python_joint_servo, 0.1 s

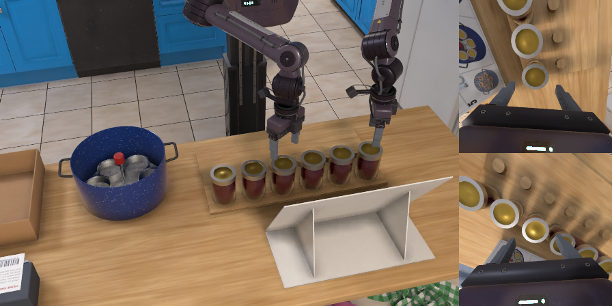R joints 98 3 -116 56 -73 21 109, 598 -45 177, 1 0 -100, -57 82 0, 84. L joints 108 25 -132 71 -62 26 -152, 598 229 177, 0 0 -100, -95 31 0, 84. Torso joints 852. Base. Camera 1648 -399 1115, -74 14 -66, 20 98 -3
right.servo_j([1.718, 0.055, -2.022, 0.974, -1.267, 0.360, 1.909])
right.gripper.move(0.084)
left.servo_j([1.884, 0.434, -2.297, 1.238, -1.086, 0.452, -2.648])
left.gripper.move(0.084)
torso.move(0.852)
base.move(0.000, 0.000, 0.000)

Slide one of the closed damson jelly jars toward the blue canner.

right.servo_j([1.732, 0.052, -2.028, 0.975, -1.272, 0.376, 1.909])
left.servo_j([1.896, 0.430, -2.298, 1.234, -1.100, 0.465, -2.654])
torso.move(0.851)
